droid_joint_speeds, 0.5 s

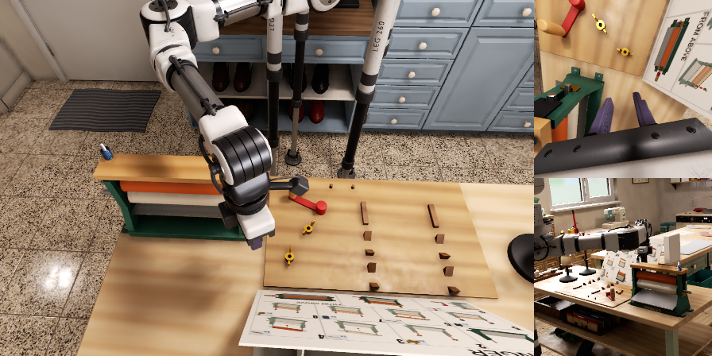R joints 40 91 -90 93 91 -91 -83, 781 64 148, 0 -1 -100, 69 73 -1, 35. Torso joints 662. Base. Camera 1031 214 707, -55 -25 -80, -38 92 -2

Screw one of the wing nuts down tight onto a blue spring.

[-0.16, -0.16, -0.20, 0.15, -0.19, 0.18, -0.84, 0.68, -0.006, 0.000, 0.000, 0.000]
